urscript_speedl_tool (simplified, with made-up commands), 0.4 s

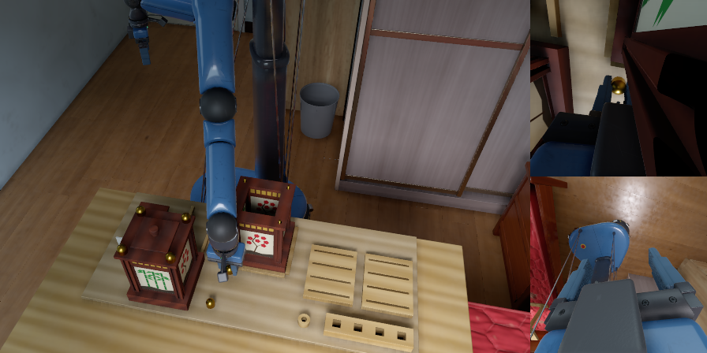R -457 957 1558, 0 100 0, -22 0 98, 94. L -102 1126 715, 2 99 11, 98 0 -21, 24. Base. Camera 1940, 0 72 69, 100 0 0

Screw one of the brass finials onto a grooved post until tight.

right: speedl(in_tool([0.000, 0.000, 0.000, 0.00, 0.00, 0.00]), a=5)
right: rq_move(0)
left: speedl(in_tool([0.005, 0.001, -0.053, 0.00, 0.00, 0.00]), a=5)
left: rq_move(254)
set_base([0.000, 0.000, 0.000])
